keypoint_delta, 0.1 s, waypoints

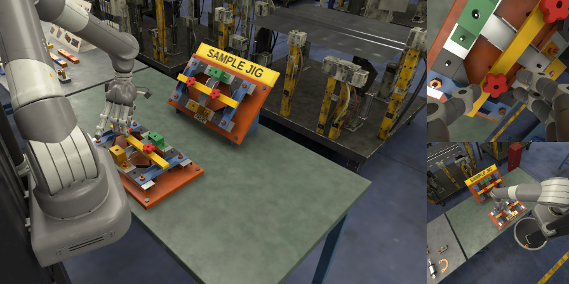R -319 689 1009, -11 98 -17, -21 -19 -96, 50, tips 0 -38 176, 30 36 178, 0 35 178, -30 123 158. Base. Camera 812, 1 60 80, 100 -1 0

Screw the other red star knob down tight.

R480499497483502484604500504t500500500i500500500m500500500r500503497 B500500500
